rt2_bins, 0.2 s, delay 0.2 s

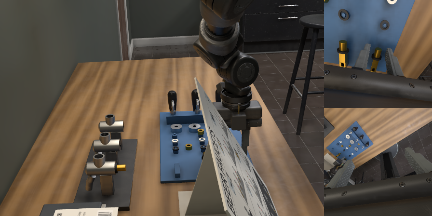R 456 20 511, 0 0 -100, 0 -100 0, 110. L 259 387 34, 0 0 -100, -93 -37 0, 33. Camera 67 1291 552, 35 -85 -40, -93 -36 -5

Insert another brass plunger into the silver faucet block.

0 128 128 128 128 128 128 0 128 128 128 128 128 128 255
